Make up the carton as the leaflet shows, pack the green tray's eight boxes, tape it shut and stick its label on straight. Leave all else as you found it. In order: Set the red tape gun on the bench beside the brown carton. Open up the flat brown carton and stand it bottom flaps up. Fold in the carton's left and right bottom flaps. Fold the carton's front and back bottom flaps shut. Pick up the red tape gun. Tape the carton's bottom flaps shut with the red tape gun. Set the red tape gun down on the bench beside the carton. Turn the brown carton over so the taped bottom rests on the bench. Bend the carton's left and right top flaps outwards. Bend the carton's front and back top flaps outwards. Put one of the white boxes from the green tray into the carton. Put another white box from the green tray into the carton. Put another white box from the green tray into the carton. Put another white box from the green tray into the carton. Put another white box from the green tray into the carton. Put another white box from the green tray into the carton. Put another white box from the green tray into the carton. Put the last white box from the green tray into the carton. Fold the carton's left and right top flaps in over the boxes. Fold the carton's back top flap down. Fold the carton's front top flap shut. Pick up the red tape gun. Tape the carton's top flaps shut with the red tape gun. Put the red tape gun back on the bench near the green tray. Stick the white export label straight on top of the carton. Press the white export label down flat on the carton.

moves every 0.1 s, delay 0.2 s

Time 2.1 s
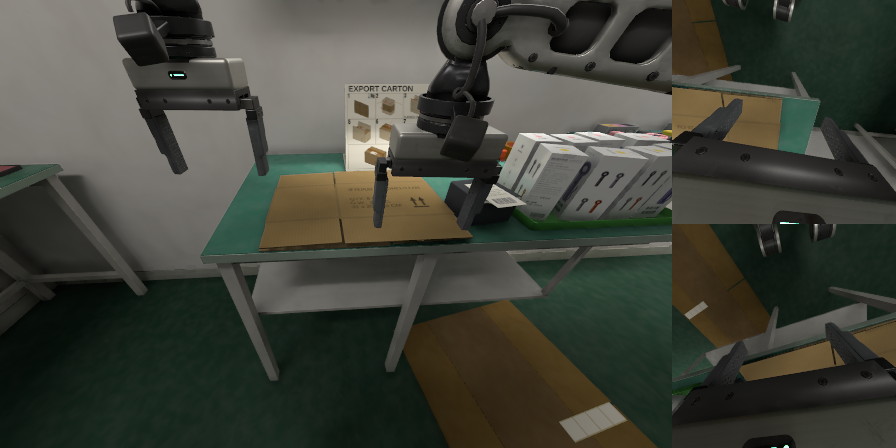C537 R528546315500600500400500505110e593503285 L457531327500600500400500505110e403487281 E502537

hold
L494505513503498498500
L485513532508494496500
L480518542511491494500
L481518543513490492500e486514499
L483516540514490492500
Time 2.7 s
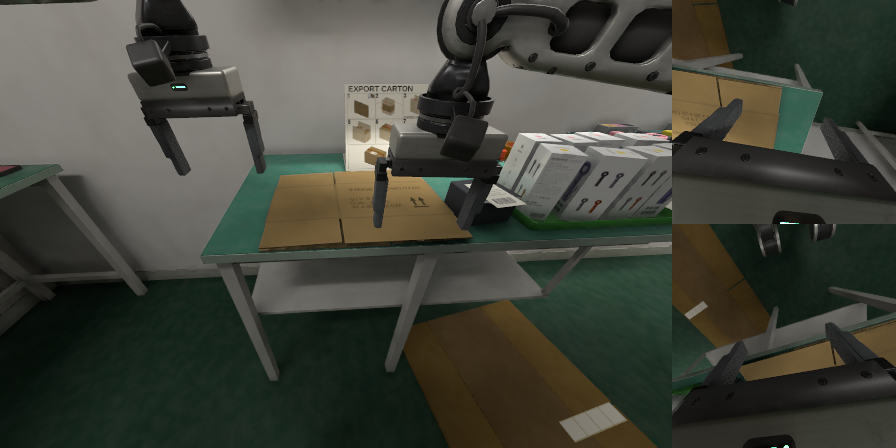C537 R528546315500600500400500505110e593503285 L453535336504600508400504499110e401490282 E502537

L485514537514491491500
L488514534514491491500
L489512530514491491500
L491510527514491490500
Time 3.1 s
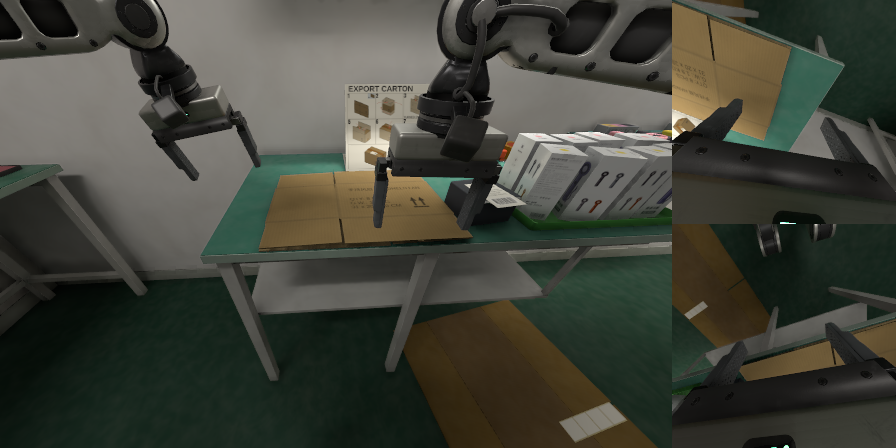C537 R528546315500600500400500505110e593503285 L446542354514595529403519487110e395497281 E502537

L491510526513492489500e488512494
L492510525513493490500
L492509523514493490500
L492509520514493489500
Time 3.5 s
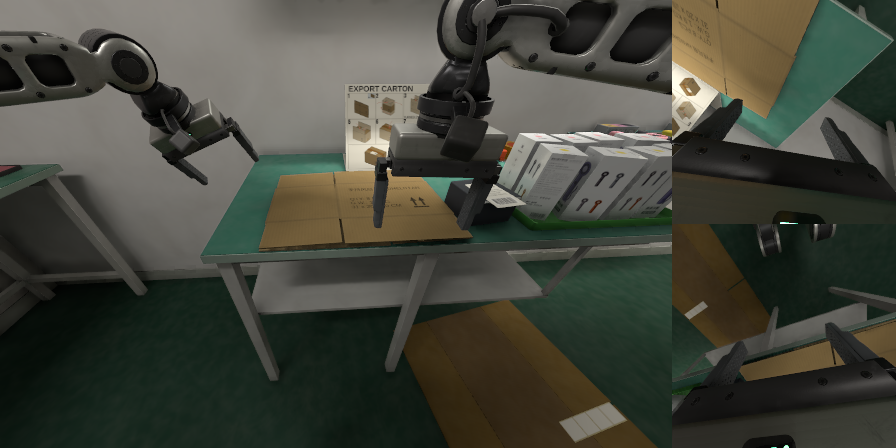C537 R528546315500600500400500505110e593503285 L442547366523584549409537480110e389503279 E502537

L492508519514494488500
L493508518514495488500
L493508518514496489500
L492508516514498489500
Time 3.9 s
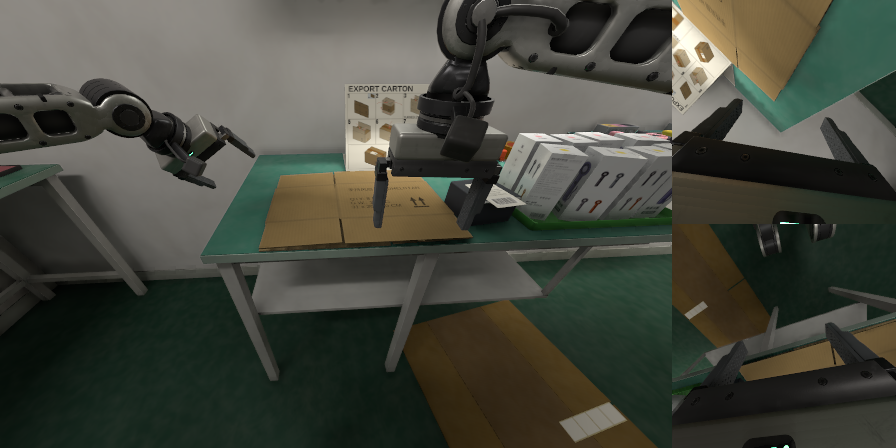C537 R528546315500600500400500505110e593503285 L439550375531567568419556482110e384510277 E502537

L491508515514499488500
L491507513515500488500
L491508512515502489500
L491508511513504490500e503498504
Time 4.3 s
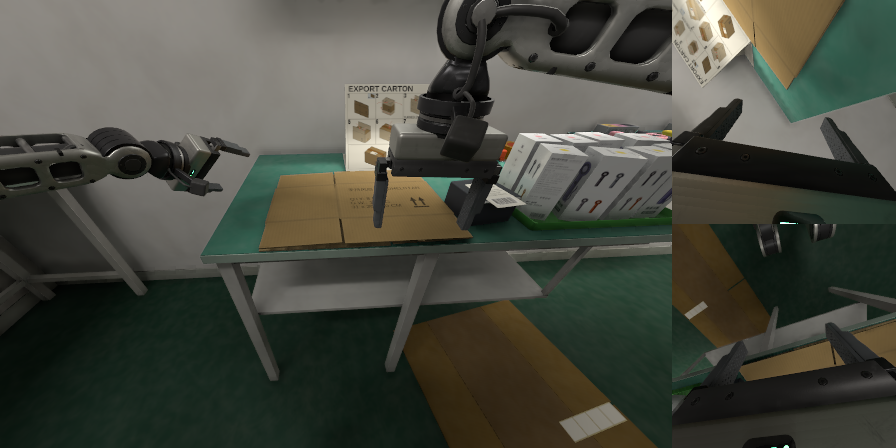C537 R528546315500600500400500505110e593503285 L435554382538544581431572493110e380518275 E502537

L490507508510506492500e509483509
L490505504509507494500e508490509
L487510502507510495500e507499509
L483514500505514495500e507508512
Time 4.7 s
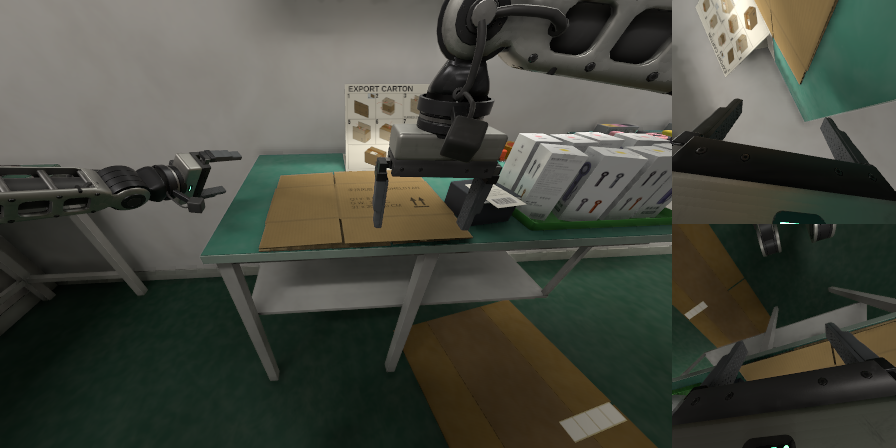C537 R528546315500600500400500505110e593503285 L431558386549523584442581511110e381518276 E502537

L481516495499516498500e507507511
L479517490492514502500e506502508
L480515488487511504500e504500505
L479513487485508505500e502499502
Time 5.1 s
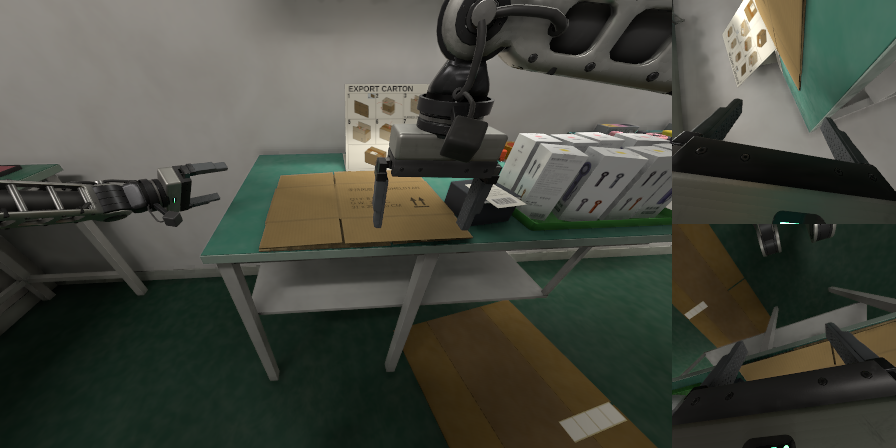C537 R528546315500600500400500505110e593503285 L423564385566519572450583524110e385520281 E502537

L478512485483505505500e500497499
L478509484482502505500e497497496
L476505481485501504500e494497491
L474500477489500502500e489498485
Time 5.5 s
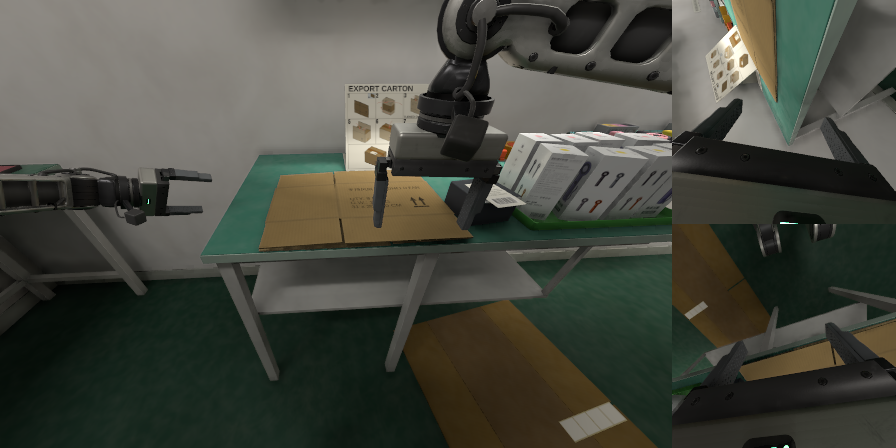C537 R528546315500600500400500505110e593503285 L413570379571540558445583510110e385519282 E502537

L479498480493500501500e489500485
L488498488497500501500
L495500495
hold
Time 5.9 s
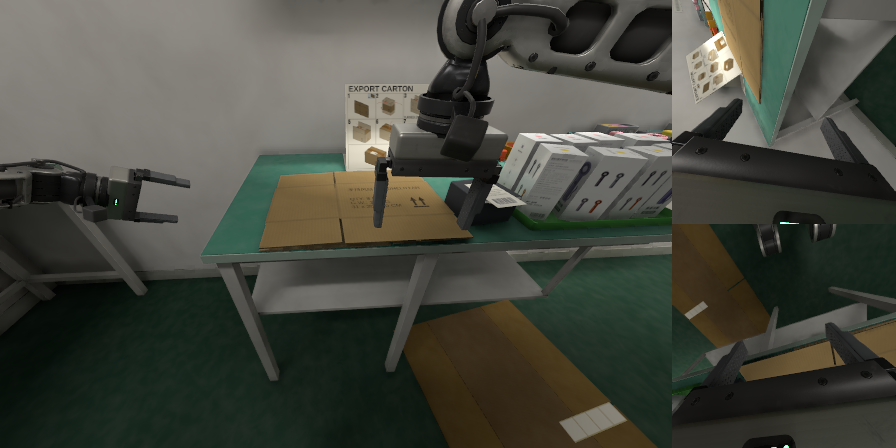C537 R528546315500600500400500505110e593503285 L403570370570550551443582498110e381518277 E502537

hold
hold
R500498500 L500497500
R500492500e500492500 L500492500e500492500
R500484500e500484500 L500485500e500485501
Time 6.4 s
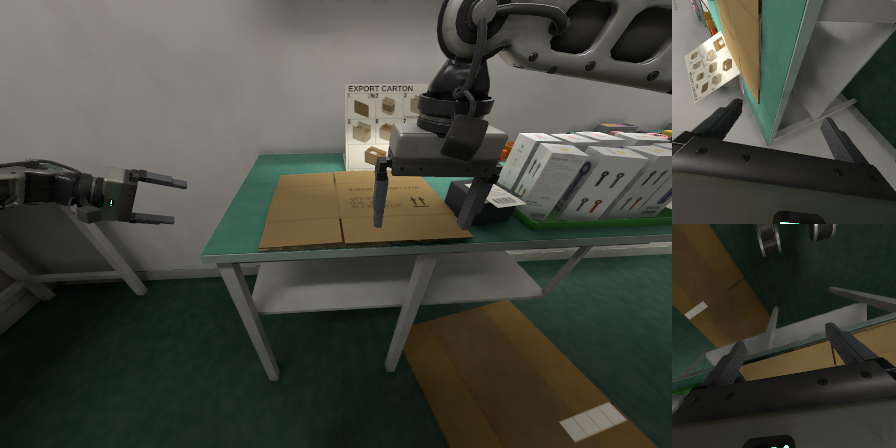C537 R528546315500600500400500505110e593503285 L403570370569551551442582497110e381518275 E502537

R500479500e500479500 L500479500e500480500
R500475500e499478500 L500475500e500478499
R500476500e499479500 L500476500e500479499
R500480500e500481500 L500480500e500481500
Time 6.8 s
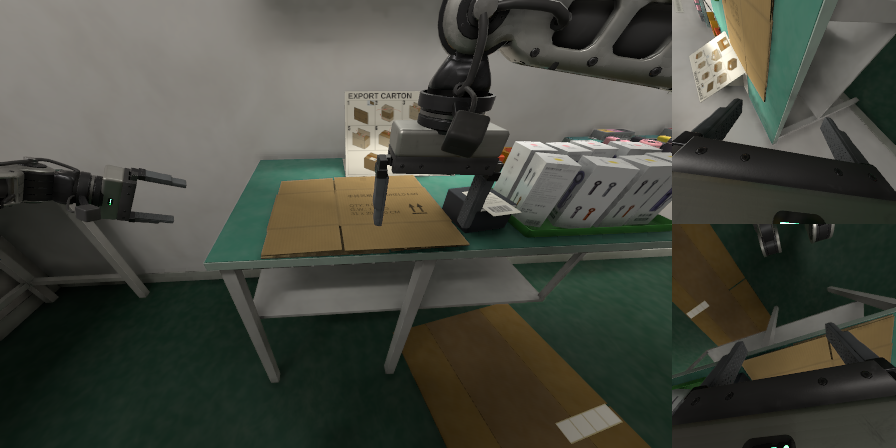C537 R528545315500600500400500505110e592504285 L403569370570551551442582498110e381519275 E502537

R500482500e500481500 L500481500e500481500
R500483500e501481500 L500483500e500482501
R500482499e501480500 L500482500e500481501
R500479500e500479500 L500479500e500479500
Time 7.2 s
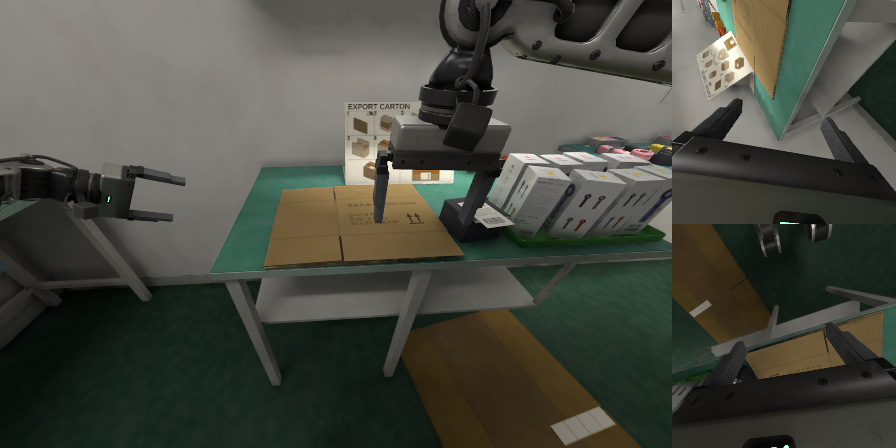C537 R528544315500600500400500505110e592503285 L403568370570551551442582498110e380518275 E502537

R500480500e500480500 L500479500e500480500
R500481500e500481500 L500481500e500481500
R500483500e501482500 L500483500e500482501
R500487500e501484501 L500488500e500484502
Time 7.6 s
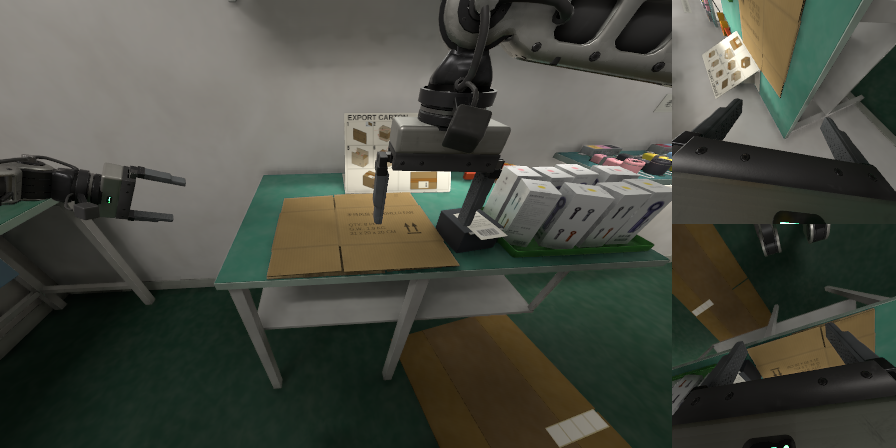C537 R528545315500600500400500505110e592503285 L403568370570551551442582498110e380519275 E502537

Re501490500 L500495500
hold
hold
hold
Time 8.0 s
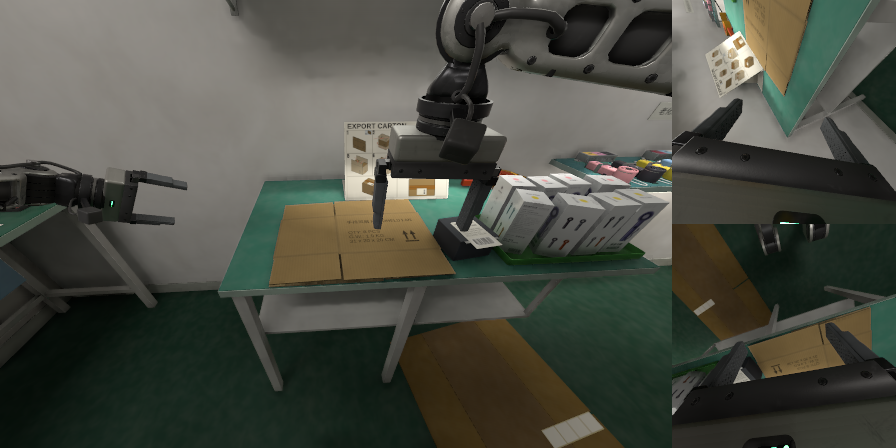C537 R528547315500600500400500505110e593503285 L403571370570551551442582498110e381519275 E502537

hold
hold
B497500493
B492500479
R501499499 B486500463
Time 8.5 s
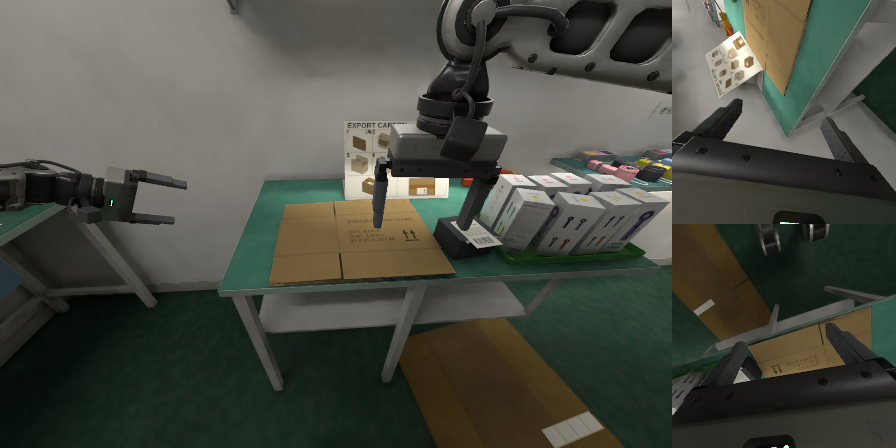C537 R528546315500600500400500505110e593503285 L403570370570551551442582498110e380519275 E502537

R502499499 L502498500 B481501450
B477501441
L501500500 B475502434
L501500500 B474502431
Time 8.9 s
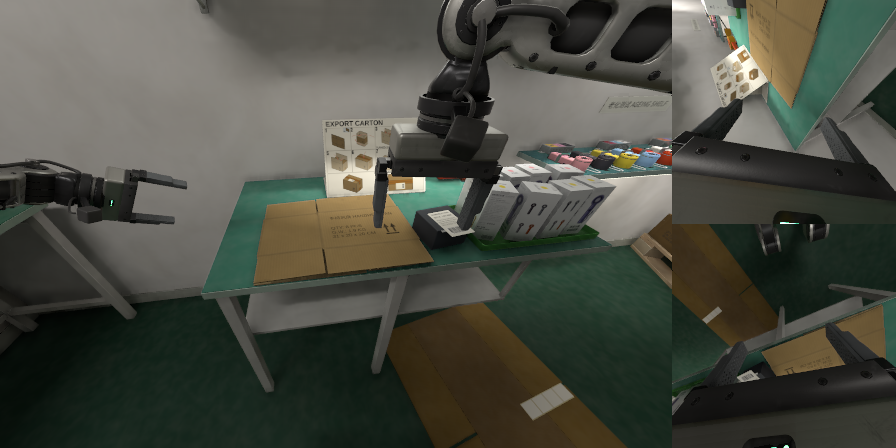C537 R528546315500600500400500505110e593503285 L403570370570551551442582498110e380518275 E502537

R500500500 B474502433
B476501438
B480501447
B485501459
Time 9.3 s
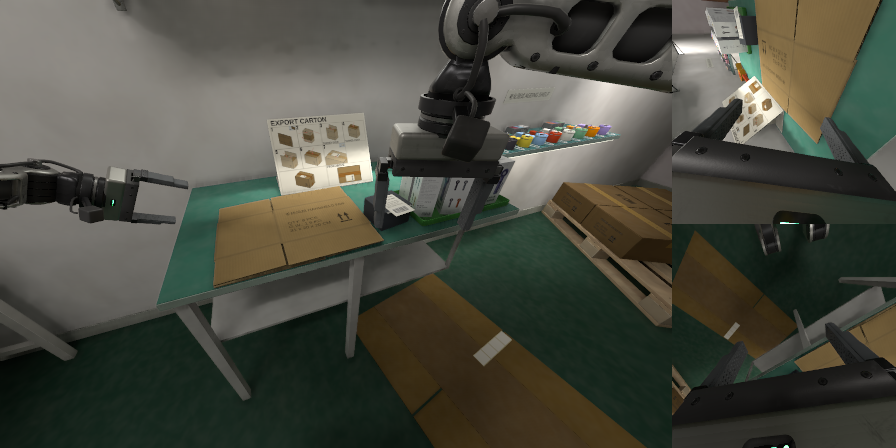C537 R528546315500600500400500505110e593503285 L403570370570551551442582498110e381518275 E502537

L498501500 B490500473
B496500489
R499500501 L498500499
hold
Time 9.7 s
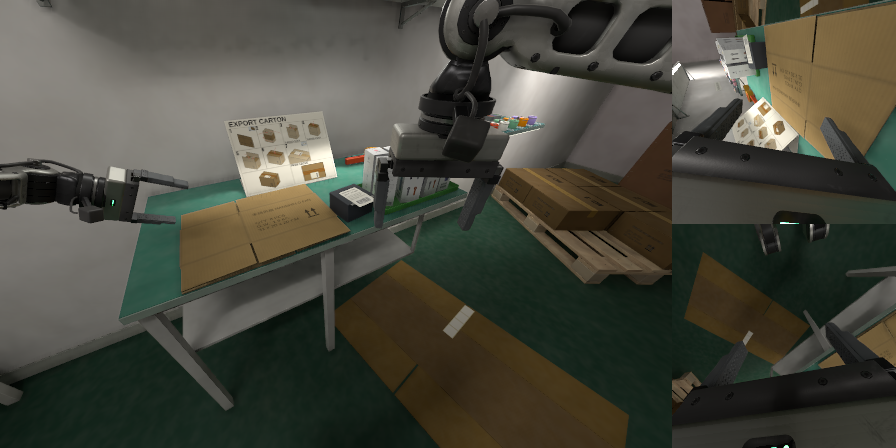C537 R528546315500600500400500505110e593503285 L403570370569551551442582498110e381518276 E502537

hold
hold
hold
hold
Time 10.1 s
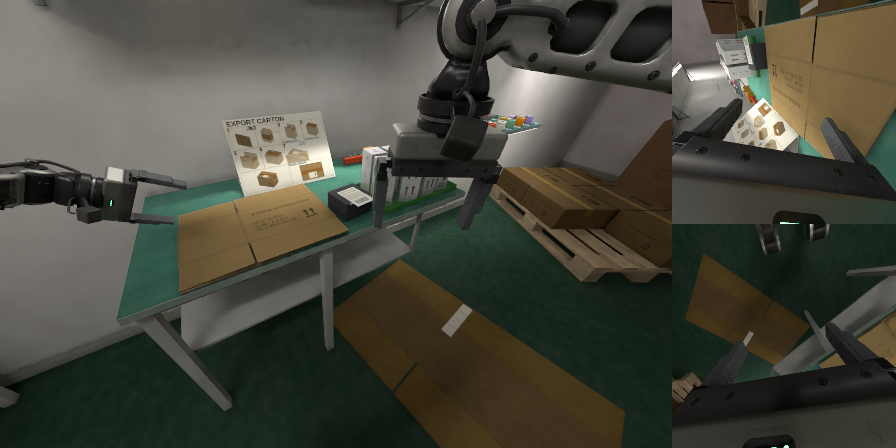C537 R528546315500600500400500505110e593503285 L403570369569551551442582498110e380518275 E502537

B501500499
B506500495
B513500490
B520500484
B526499478
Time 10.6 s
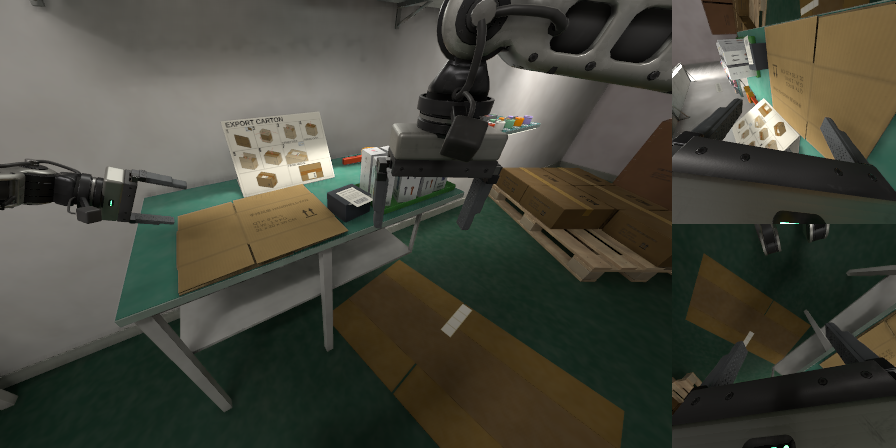C537 R528546315500600500400500505110e593503285 L403570370570551551442582498110e380519276 E502537

L501500501 B532499473
B539499468
B545499463
B549498458
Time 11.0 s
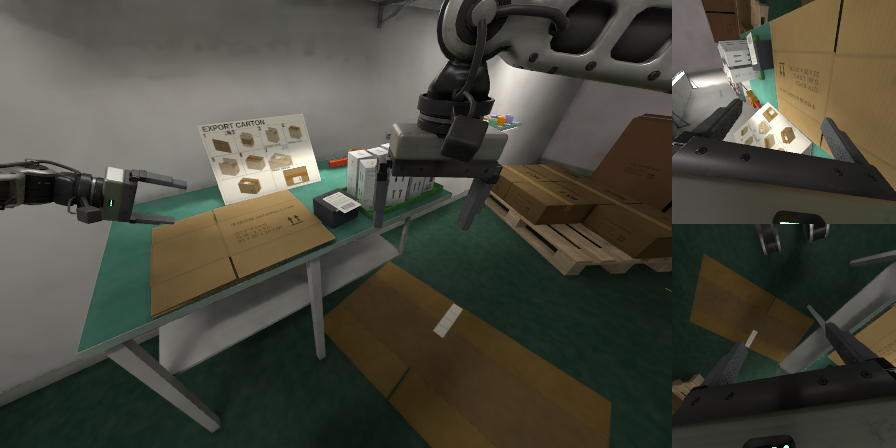C537 R528546315500600500400500505110e593503285 L403570370570551551442582498110e380518275 E502537

R501500500 B554498455
L501500500 B558497452
B562497448
B565497445
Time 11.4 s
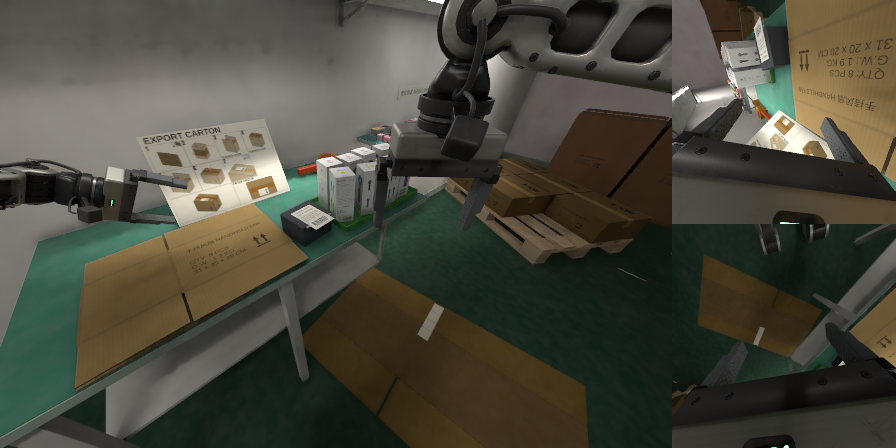C537 R528546315500600500400500505110e593503285 L403570370570551551442582498110e380518276 E502537

B567497444
B569496443
B570496441
L501500501 B571496441
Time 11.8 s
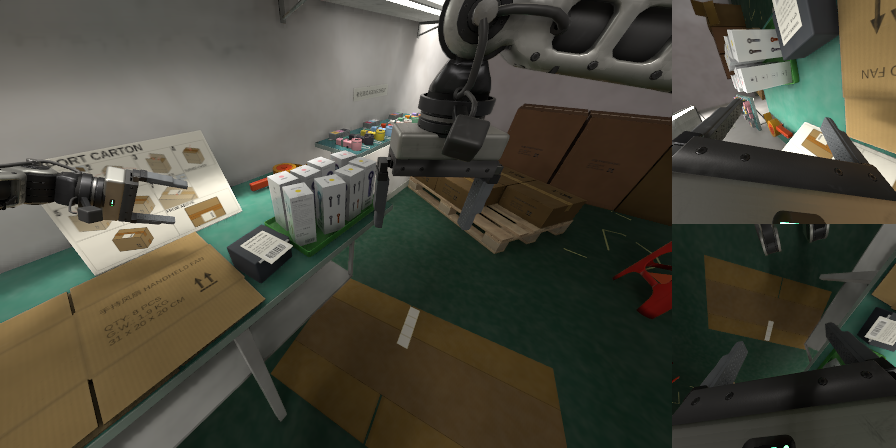C537 R528546315500600500400500505110e593503285 L403570370570551551442582498110e381518275 E502537

B570496441
B569496442
B568496443
B566497445
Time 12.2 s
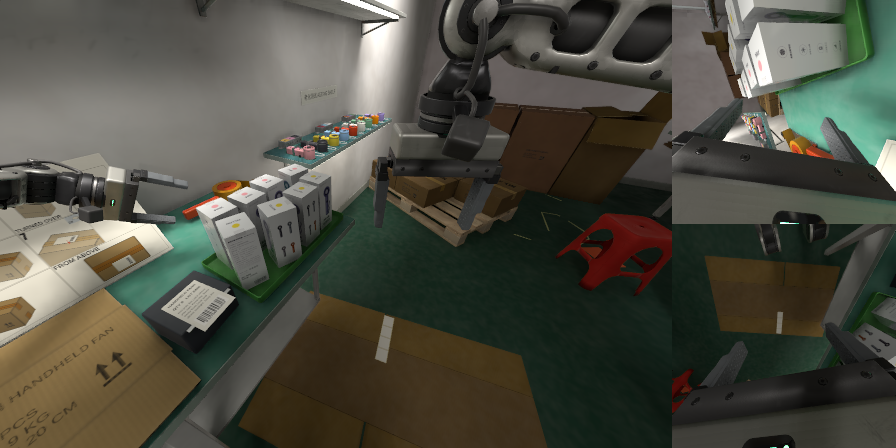C537 R528546315500600500400500505110e593503285 L403570370570551551442582498110e381518275 E502537

B562497448
L500499499 B559497451
B555497454
B550498458
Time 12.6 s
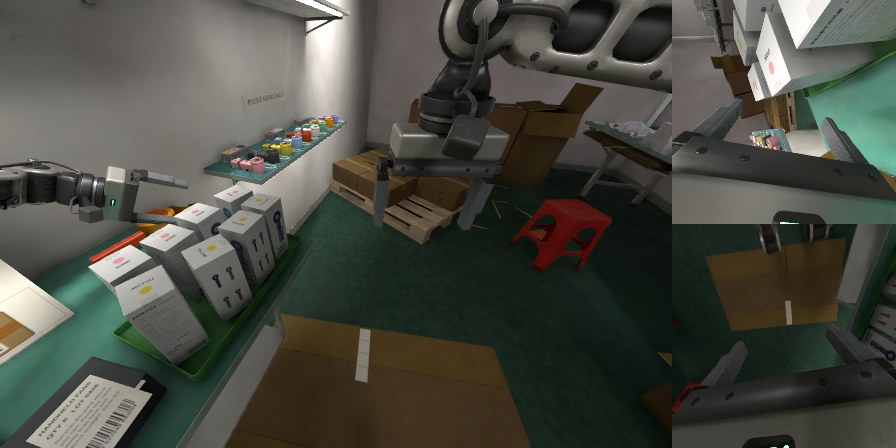C537 R528546315500600500400500505110e593503285 L403570370570551551442582497110e381518275 E502537

B545499462
R500500499 L499499499 B540499467
B534499472
B527499477
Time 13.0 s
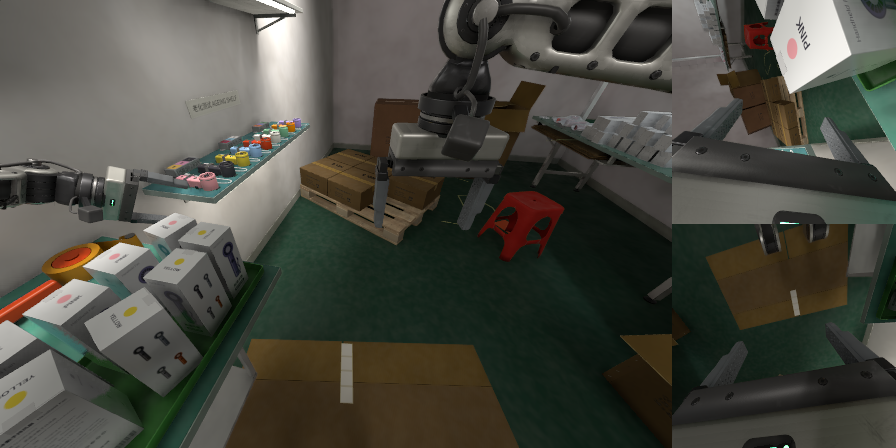C537 R528546315500600500400500505110e593503285 L403570370570551551442582497110e381518275 E502537

B520500482
R499499499 L498499498 B514500488
B508500494
hold
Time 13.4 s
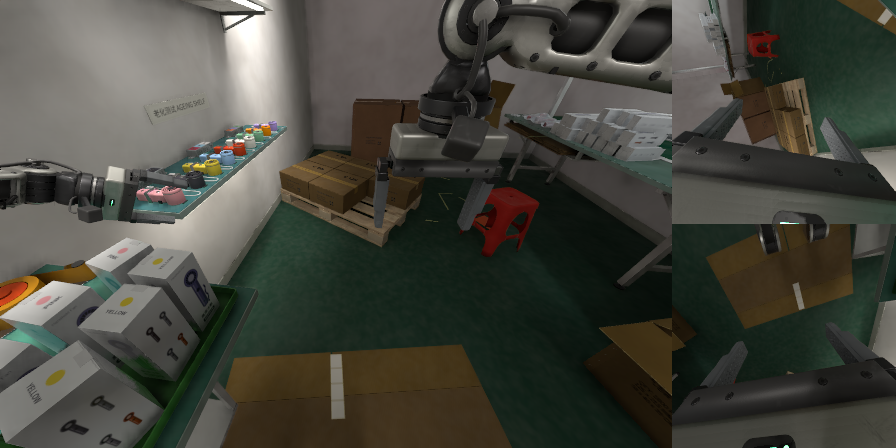C537 R528546315500600500400500505110e593503285 L403570370569551551442582497110e380518275 E502537

hold
hold
hold
hold
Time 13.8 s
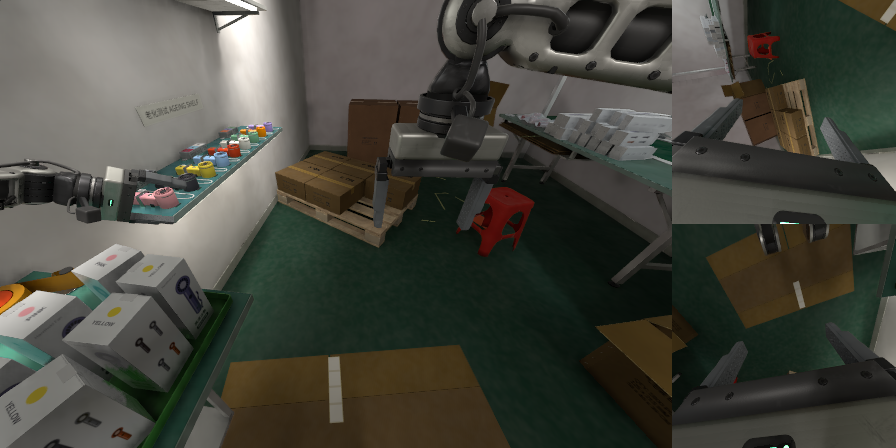C537 R528546315500600500400500505110e593503285 L402570369569551551442582498110e380518275 E502537

E508501
E532503
E565505
E595507
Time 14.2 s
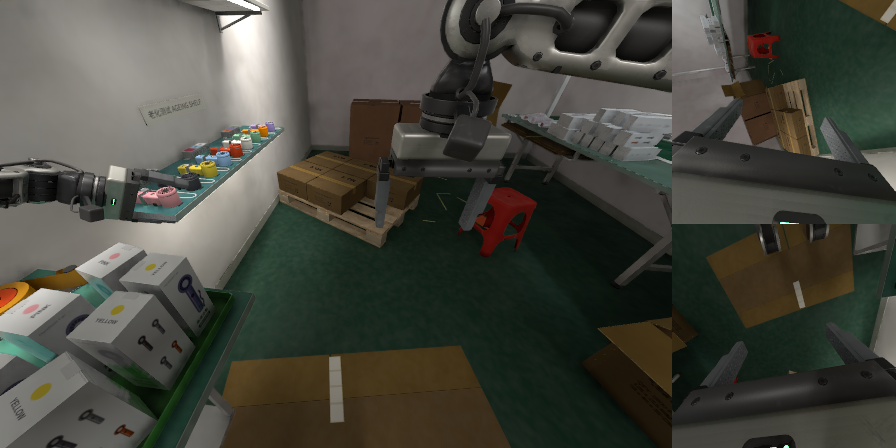C537 R530546314500600500400500507110e594503283 L405570371570551550442582499110e381518277 E504537

E612509
E612509
E593507
E559505
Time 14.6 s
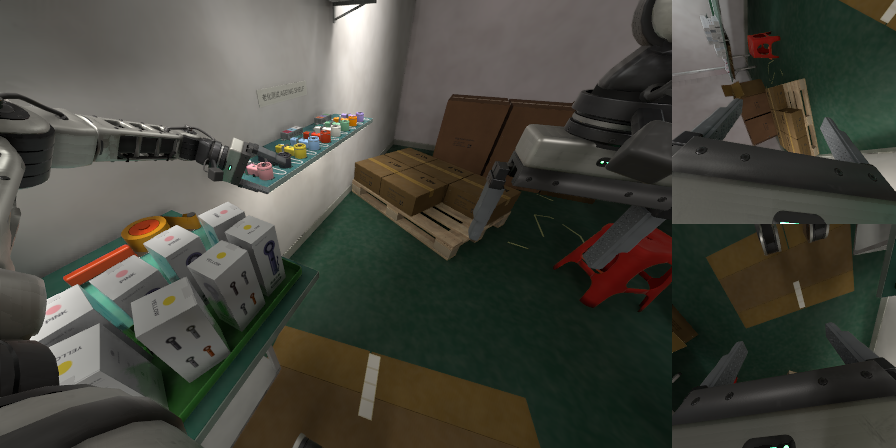C539 R560546295500600500411500546110e607502241 L468569396584551518446582521110e409518319 E527539

hold
hold
hold
hold
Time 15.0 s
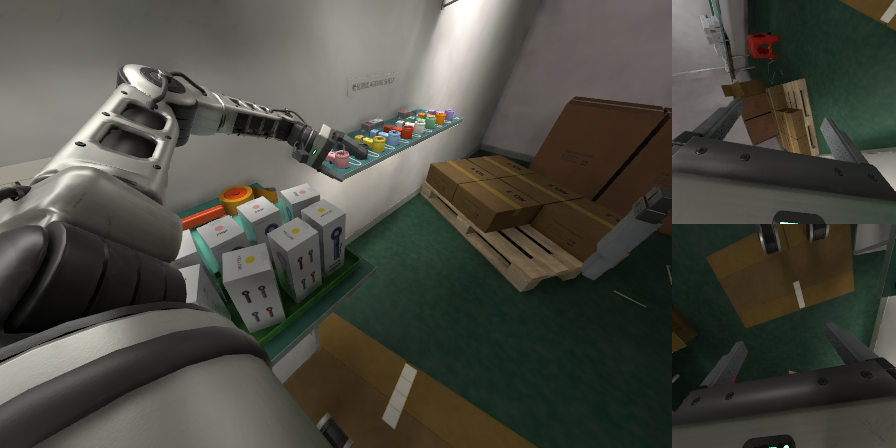C540 R575545277500600500426500567110e606502213 L512569398586551496454582535110e436517339 E542540

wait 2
L479504502500503497460e491513499
L457508504500505495460e484525499
L447512504502504495460e477526493
L449512502504501496483e474522491
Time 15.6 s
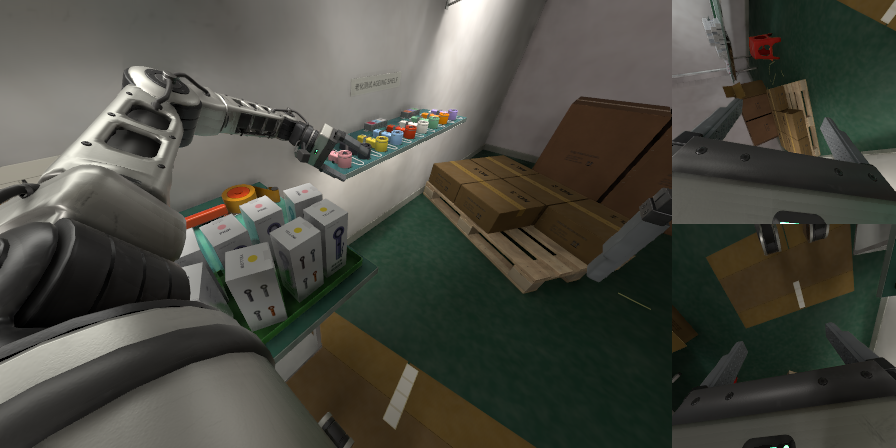C540 R576545276500600500426500568110e606502212 L510569399587549493456582536101e435520340 E542540

L449511503506498498500e473515488
L449510504507497501500e476508488
L449510504507497505500e479503489
L448510504507497508500e481501488
